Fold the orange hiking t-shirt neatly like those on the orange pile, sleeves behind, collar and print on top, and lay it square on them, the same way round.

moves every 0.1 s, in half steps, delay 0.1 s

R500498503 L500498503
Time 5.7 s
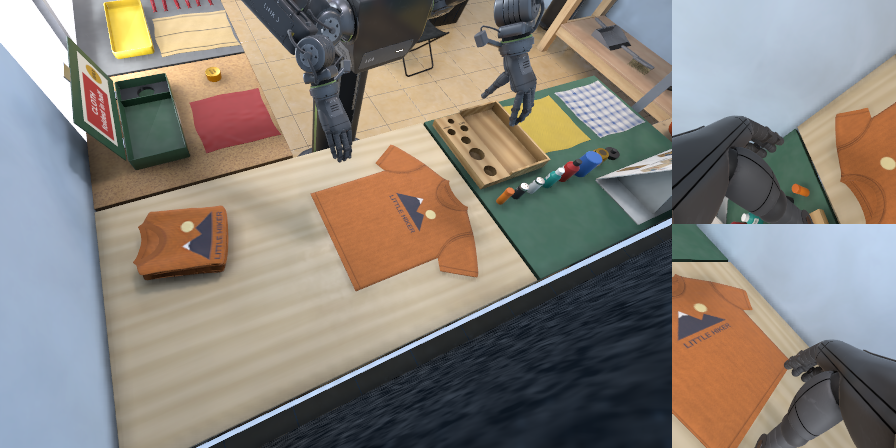C561 R514647387500600500551500414081t513490603i518589604m503590605r489590602l476588586e448576451 L609623398500600500449500586081t513510603i518411604m503410605r489410602l476412586e634575485

B500496498
B499485493
B498471486
B496458481
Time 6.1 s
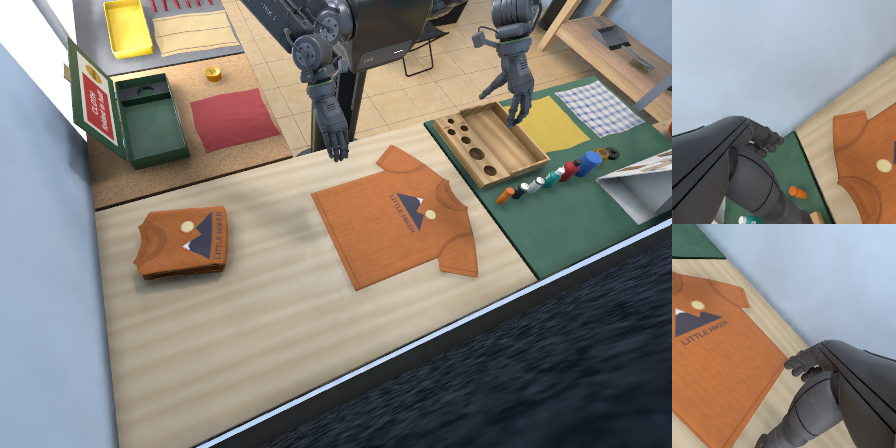C561 R510647386499600500550501413081t513490603i518589604m503590605r489590602l476588586e445576451 L605623396499600500450500587081t513510603i518411604m503410605r489410602l476412586e632575483

B496451477
B496448476
B496452477
L509500505 B496460481
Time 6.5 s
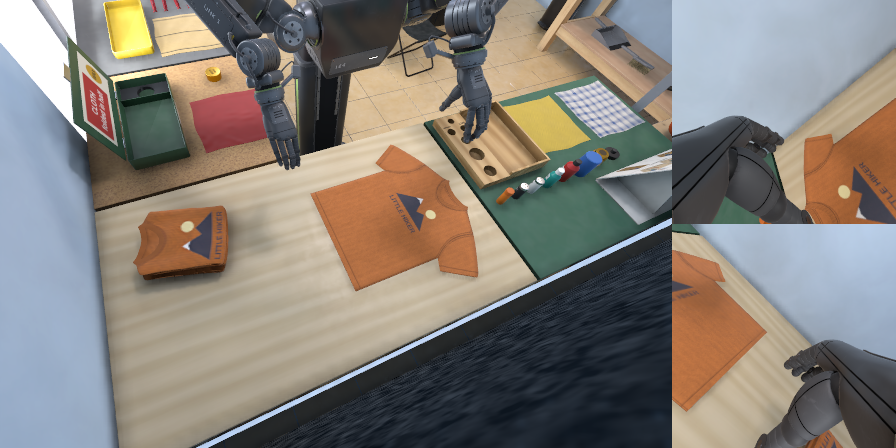C561 R481648379500600501544500410081t513490603i518589604m503590605r489590602l476588586e423576449 L575623382500600500456500590081t513510603i518411604m503410605r489410602l476412586e611575469

B498473487
B499487494
hold
hold
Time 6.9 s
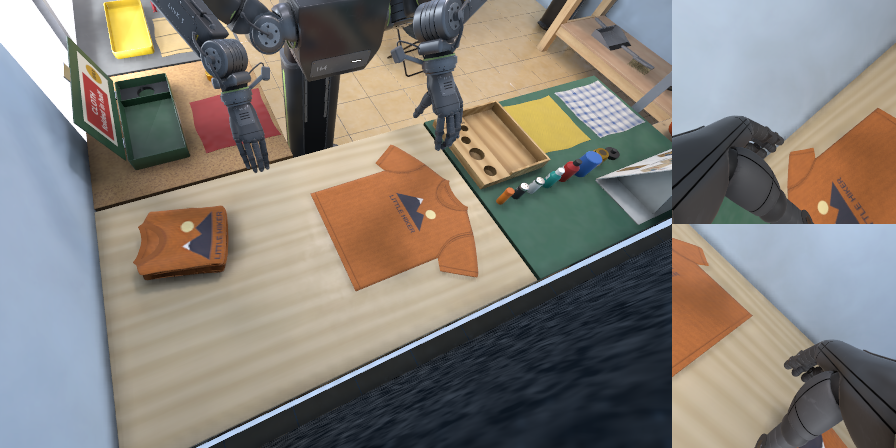C561 R467648377500600501541500409081t513490603i518589604m503590605r489590602l476588586e409576448 L562623377500600500459500591081t513510603i518411604m503410605r489410602l476412586e599575461

hold
hold
hold
hold
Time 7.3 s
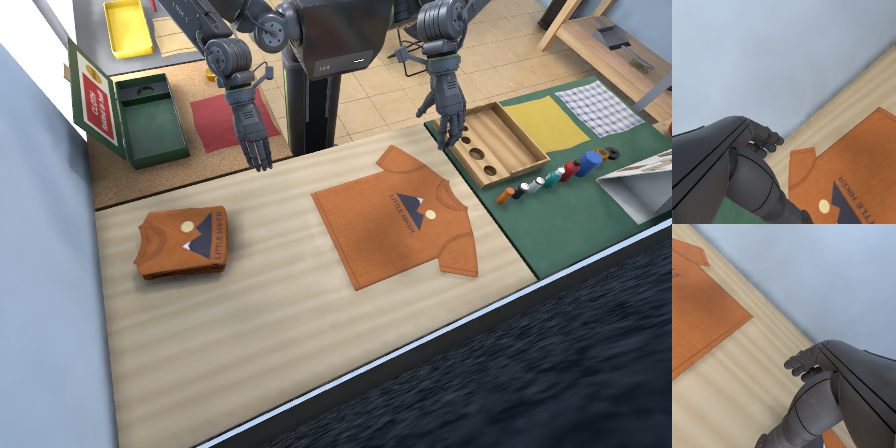C561 R468647377500600500541500409081t513490603i518589604m503590605r489590602l476588586e409576448 L563623377500600500459500591081t513510603i518411604m503410605r489410602l476412586e599575461

hold
hold
Re489514495
Re463550487
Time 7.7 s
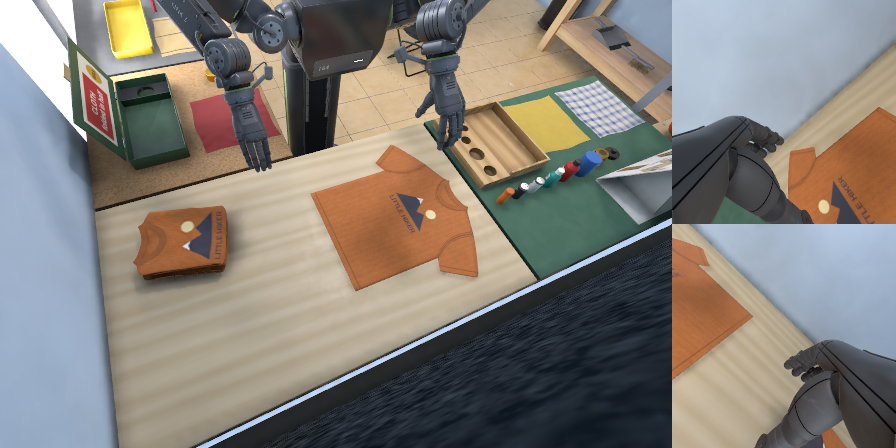C561 R468647377500600500541500409081t513490603i518589604m503590605r489590602l476588586e409576448 L564623377500600500459500591081t513510603i518411604m503410605r489410602l476412586e599575461

Re444586477
Re436612469
Re443620465
Re454622462
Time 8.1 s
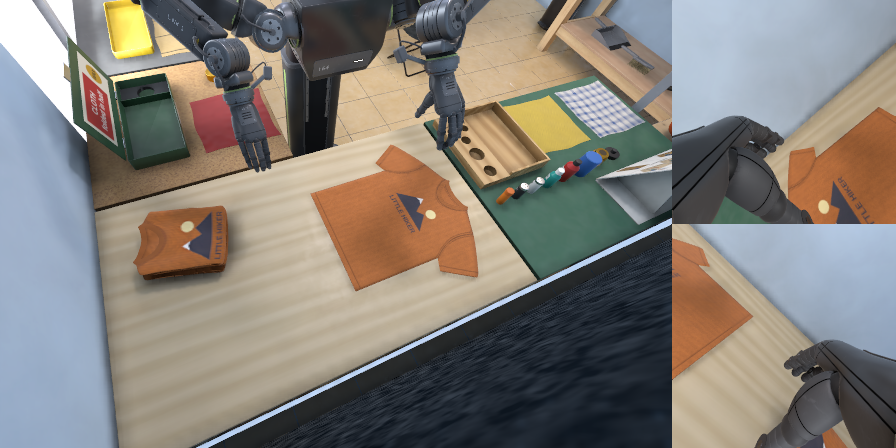C561 R468647377500600500541500409081t513490603i518589604m503590605r489590602l476588586e402587446 L563623377500600500459500591081t513510603i518411604m503410605r489410602l476412586e598575461

Re468614461
Re479602464
Re491586466
Re494574472
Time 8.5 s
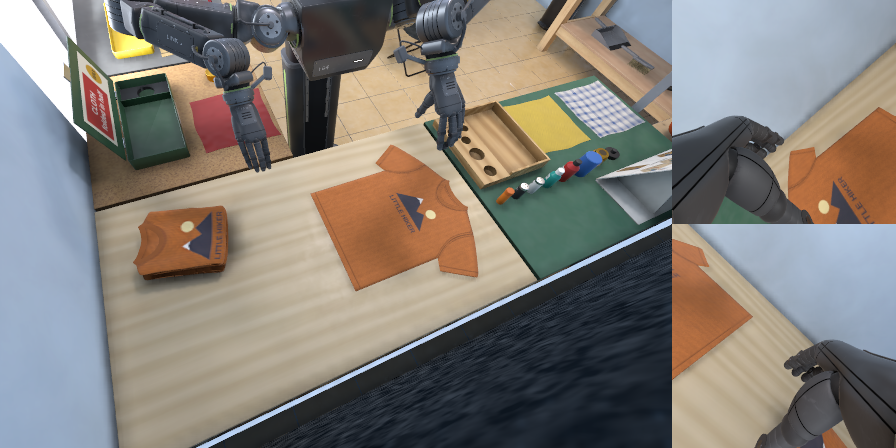C561 R468647377500600500541500409081t513490603i518589604m503590605r489590602l476588586e395607440 L563623377500600500459500591081t513510603i518411604m503410605r489410602l476412586e599575461

Re498560476
Re500548480
Re501540482
hold
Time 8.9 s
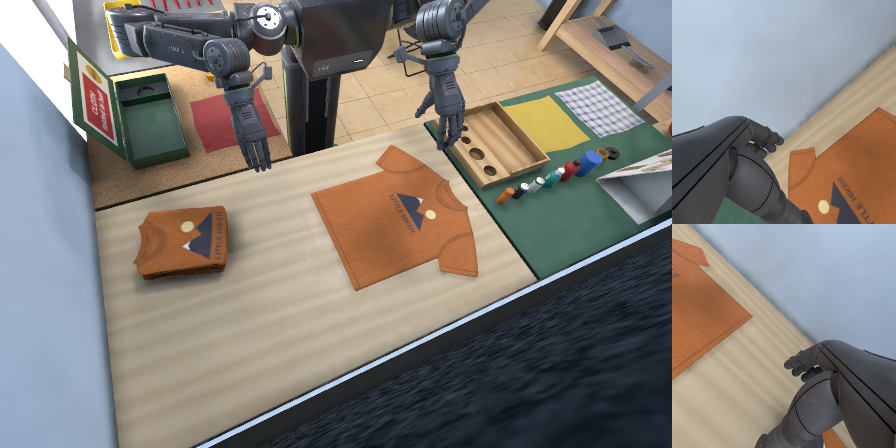C561 R468647377500600500541500409081t513490603i518589604m503590605r489590602l476588586e394617436 L563623377500600500459500591081t513510603i518411604m503410605r489410602l476412586e599575461

Re502526486
Re503526489 Le500504497
R501498501t500502501i500498501m500498500r500498500l500499501 Lt500498501i500502501m500502500r500502500l500501501
R511504494t500507501i500493501m500492500r500492500l500495503 L510510501t500493501i500507501m500508500r500508500l500505503
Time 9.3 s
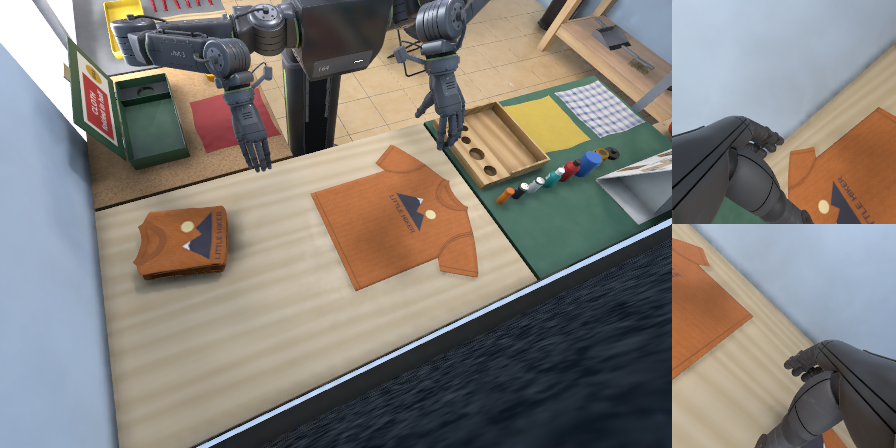C561 R468648377500600501541500409081t513490603i518589604m503590605r489590602l476588586e395622434 L563623377500600500459500591081t513510603i518411604m503410605r489410602l476412586e599575461

R525512485t500511501i500488501m500488500r500488500l500491504 L520524500t500489501i500512501m500512500r500512500l500509504
R538520475t500512500i500489500m500488500r500488500l501491504 L531536496t500488500i500511500m500512500r500512500l501509504
R547526468t500508501i500497500m500499500r500495500l500496502 L539544493t500492501i500503500m500501500r500505500l500504502
R553530462t500501500i500500499m500499500l500497501 L545552493t500499500i500501500m500501500l500503501e523520497
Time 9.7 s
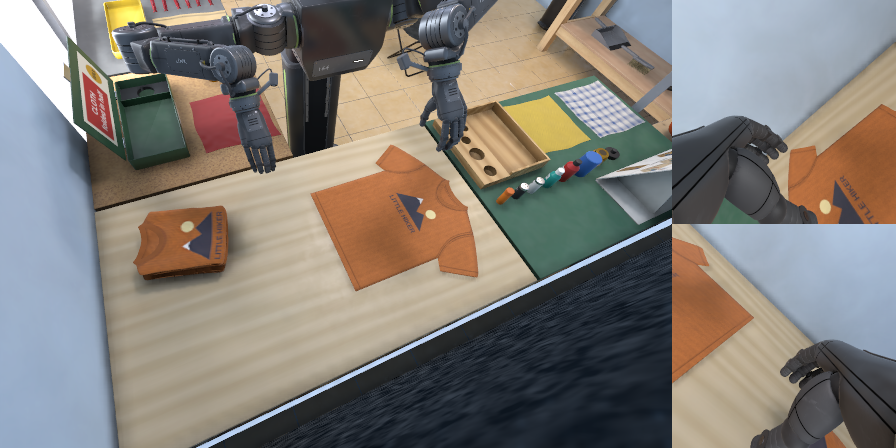C561 R472650374500600501541501409062t513502604i518576605m503577605r490577602l477579590e397624430 L567627376500600500459500591062t513498604i518424605m503423605r490423602l477421590e600577460

R557534458t500506500i500497500m500498500r500499500l500498501 L548556493t500494500i500503500m500502500r500501500l500502501
R563536455t501518499i500490501m500493500e545502432 L551562493t500482499i500510500m500507500r500502500e515516495
R567540453t500500499i500498500m500497500 L555566492t500500499i500501500m500503500e530532495
R571542449t500495500r500499500 L558570491t500505500i500498500
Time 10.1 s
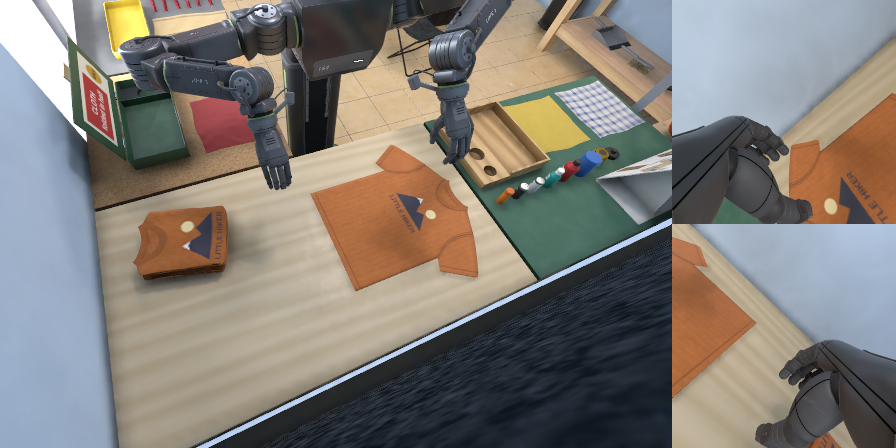C561 R482656366500600501541501409047t513513605i518571606m503574605r490576602l477577591e403625419 L575637374500600500459500591047t513487605i518429606m503426605r490424602l477423591e604580460

R574544446 L562572490
R576546443i500502500 L565576490
R578546441 L566576488
R579548443 L565578490
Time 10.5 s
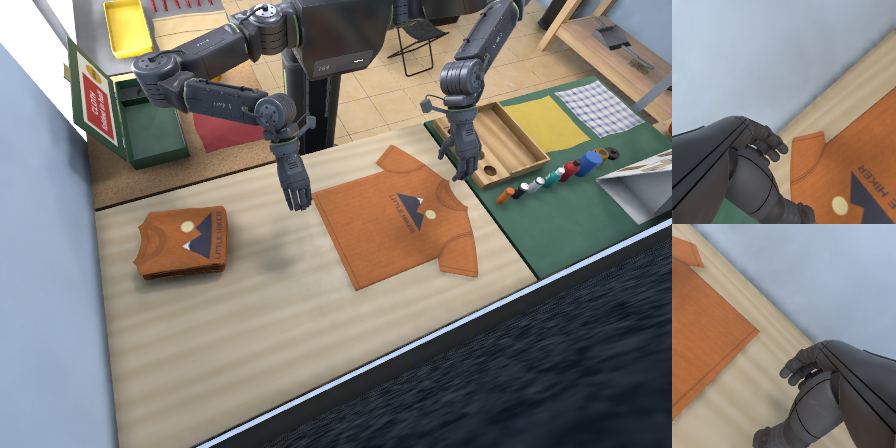C561 R494664357500600501541501409057t513505605i518574605m503574605r490575602l477577591e413626407 L585649372500600500459500591057t513495605i518425606m503426605r490425602l477423591e610587459

R581546441 L565578490
R579546443 L565578490e531562494
R579546443 L565578490
R575546444 L562576490
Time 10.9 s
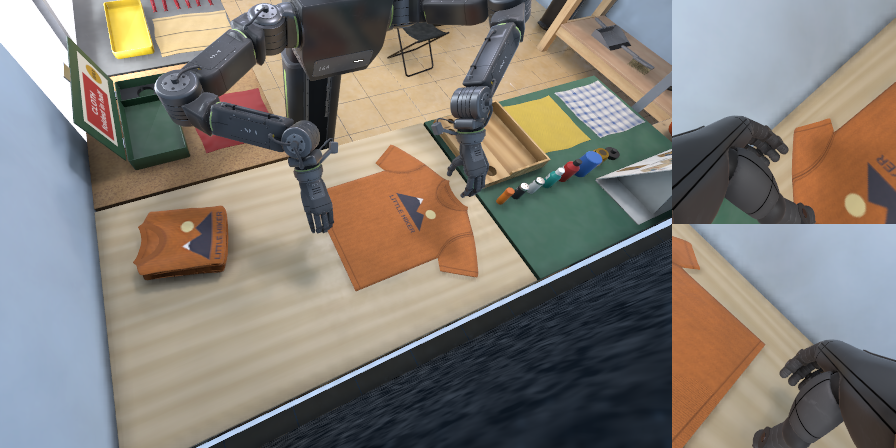C561 R507672346499600501541501409057t513505605i518575605m503574605r490575602l477577591e426629397 L596663370500600501459499591057t513495605i518425606m503426605r490425602l477423591e615595458

R571542446 L559572490
R567540450 L556566490
R562536452 L552562492e515558495
R558534456 L548558493e514558497
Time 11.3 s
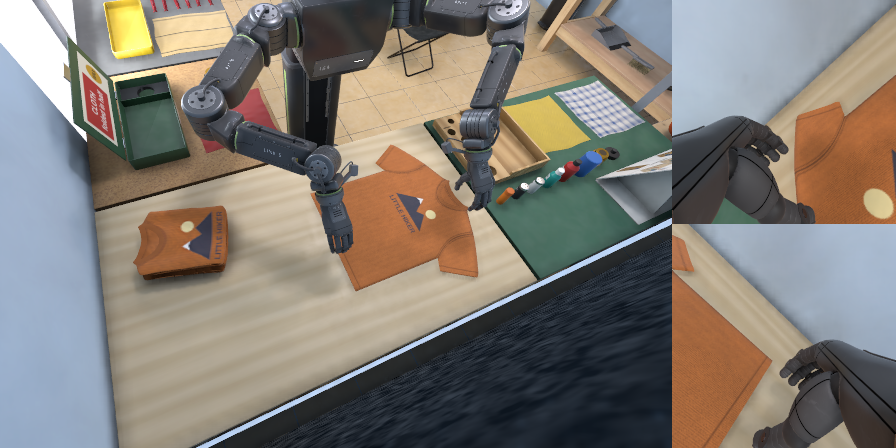C561 R519679337499600501541501409057t513505605i518575605m503574605r490575602l477577591e439633391 L606675368500600501459499591057t513495605i518425606m503426605r490425602l477423591e619605458

R554532460 L545554493e510552496
R547528465 L539546493e503540491
R540522469 L534540496
R525514480 L521526498
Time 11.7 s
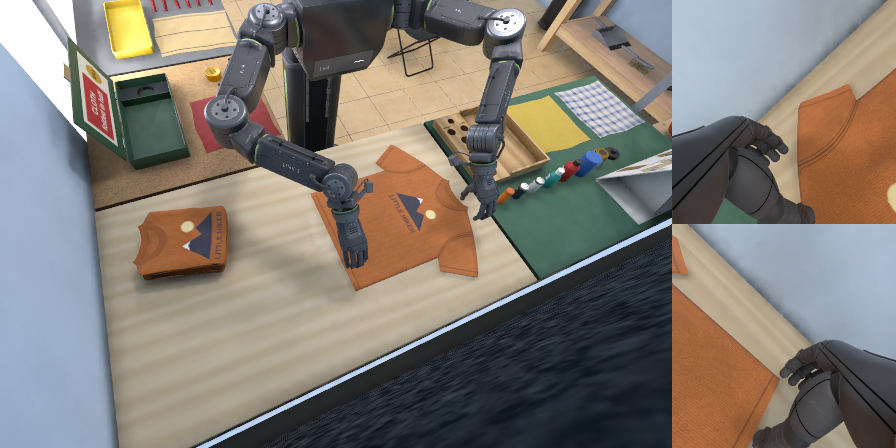C561 R529685330499600501541501409057t513505605i518575605m503574605r490575602l477577591e451636388 L613684366500600500459499591057t513495605i518425606m503426605r490425602l477423591e621613457

hold
hold
hold
hold
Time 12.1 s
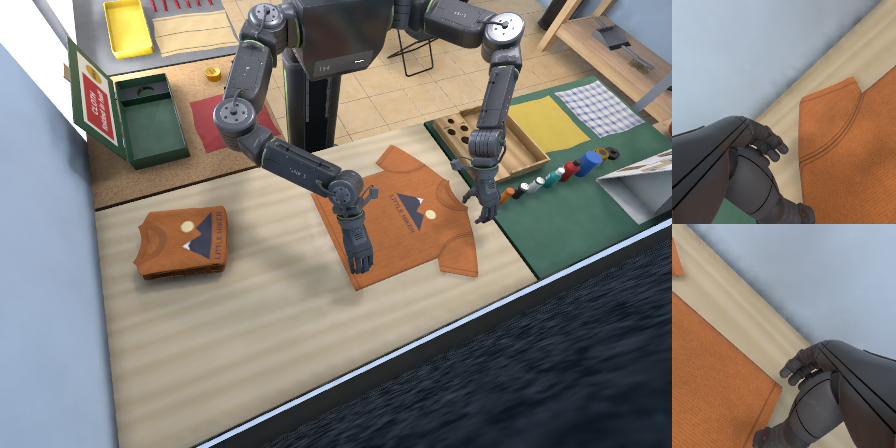C561 R531686328500600501541501409057t513505605i518575605m503574605r490575602l477577591e456637387 L616687366500600500459500591057t513495605i518425606m503426605r490425602l477423591e621616457

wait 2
L497498503
hold
L499496504
hold
L500498503
hold
L499500501
R500506503 L499508501
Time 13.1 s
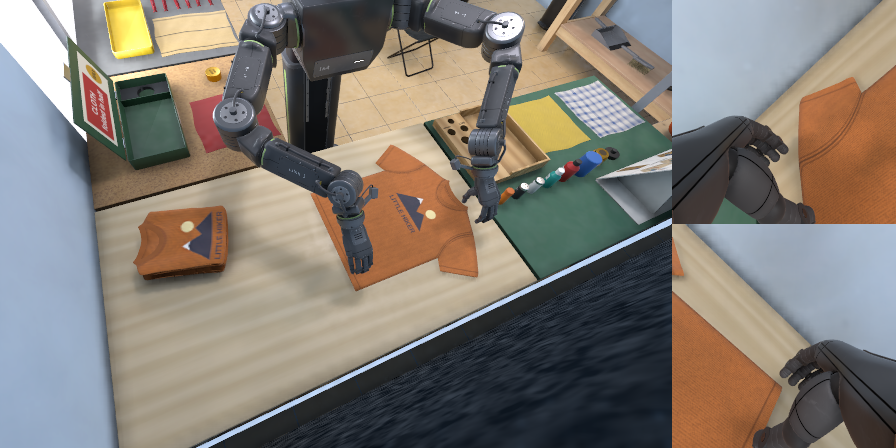C561 R531686328500600500541500409057t513505605i518575605m503574605r490575602l477577591e455637387 L615686366500600500459500591057t513495605i518425606m503426605r490425602l477423591e621615457

R499516504 L497518500
R497530503 L499530499
R497538503 L497538497
R497542503497498500500 L498542496499498501500
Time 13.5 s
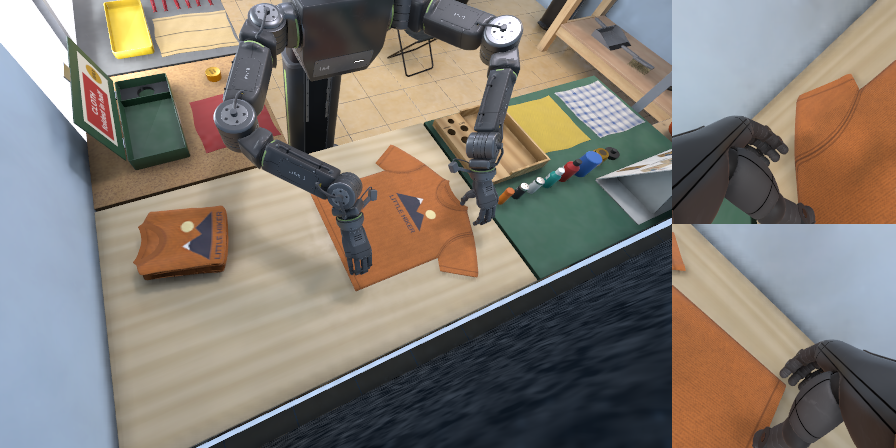C561 R531690328500600500541500409057t513505605i518575605m503574605r490575602l477577591e456638387 L615690365500600500459500591057t513495605i518425606m503426605r490425602l477423591e621617456

R497544503 L498542496
R497540503 L497540497
R497534503 L497534497
R499522501 L497522500
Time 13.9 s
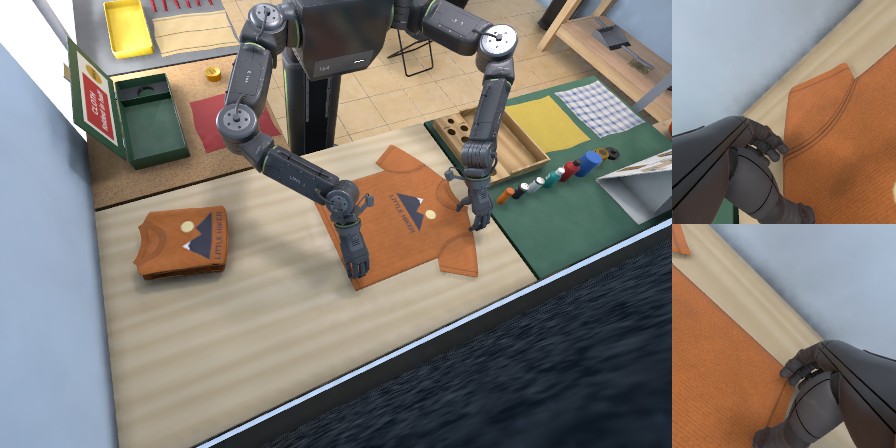C561 R530697328500600500541500409057t513505605i518575605m503574605r490575602l477577591e456642388 L615697364499600500459500591057t513495605i518425606m503426605r490425602l477423591e620622454

hold
hold
hold
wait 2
L499500501
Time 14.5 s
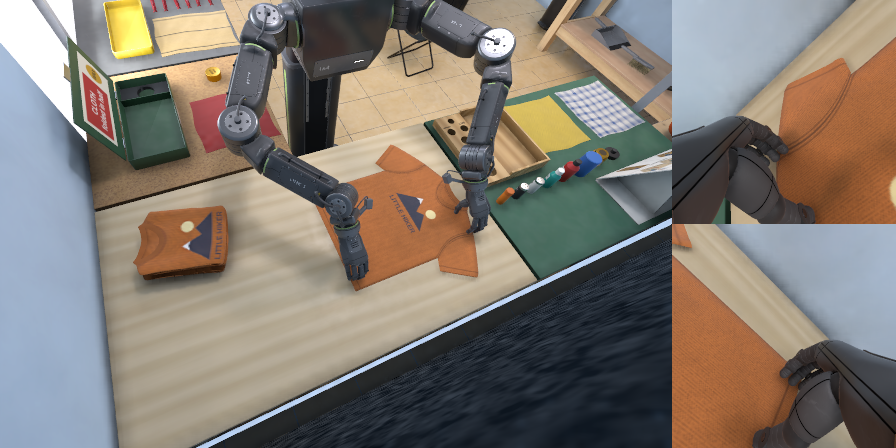C561 R530699328500600499541499409057t513505605i518575605m503574605r490575602l477577591e456643388 L615699364499600500459500591057t513495605i518425606m503426605r490425602l477423591e619624454

R500502503 L499502501
R500504503 L499504501
R500506503 L500506503
R499504501 L500506503
R499504501 L500506503
